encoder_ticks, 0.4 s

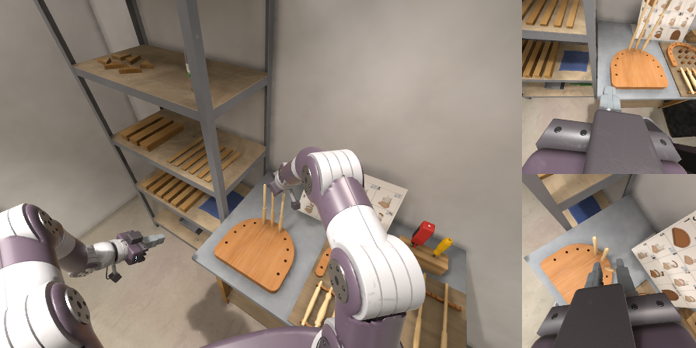R joints 3 23 45 71 6 8 -31, 608 -213 1124, 54 -1 -84, 32 -92 22, 28. L joints 28 42 30 90 -93 -54 19, 511 224 1074, 50 -65 -57, -81 -59 -3, 0. Torso joints 896. Base. Camera 24 -17 1777, 71 -16 -69, -22 -98 0
2082,2305,2564,2855,2117,2142,1690,28,2367,2529,2391,3074,990,1433,2263,0,896,0,0,2048

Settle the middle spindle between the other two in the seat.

2116,2498,2411,2651,2238,2471,1506,28,2368,2529,2391,3074,989,1432,2263,0,896,0,0,2048
